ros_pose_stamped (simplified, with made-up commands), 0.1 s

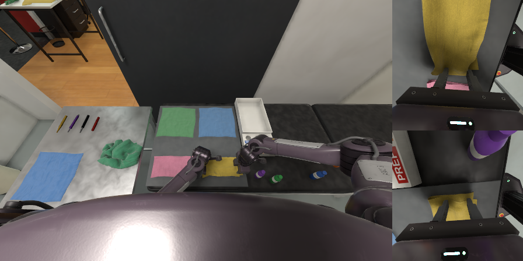R 369 -240 20, 0 -1 -100, -100 -1 0, 44. L 364 -24 20, 0 0 -100, -100 -1 0, 44. Base. Camera 123 -1 828, 52 1 -85, 1 -100 0
right_pose: {position: {x: 0.3690, y: -0.2404, z: 0.0204}, orientation: {x: 0.709, y: -0.705, z: 0.003, w: 0.001}}
right_gripper: {position: 0.0441}
left_pose: {position: {x: 0.3635, y: -0.0236, z: 0.0203}, orientation: {x: -0.710, y: 0.704, z: 0.001, w: 0.002}}
left_gripper: {position: 0.0437}
base: {forward: 0.0000, left: 0.0000, turn_left: 0.000}

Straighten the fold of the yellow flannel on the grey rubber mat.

right_pose: {position: {x: 0.3683, y: -0.2404, z: 0.0307}, orientation: {x: 0.710, y: -0.704, z: 0.003, w: 0.001}}
left_pose: {position: {x: 0.3630, y: -0.0241, z: 0.0304}, orientation: {x: -0.710, y: 0.704, z: 0.001, w: 0.002}}
base: {forward: -0.0002, left: -0.0002, turn_left: 0.000}
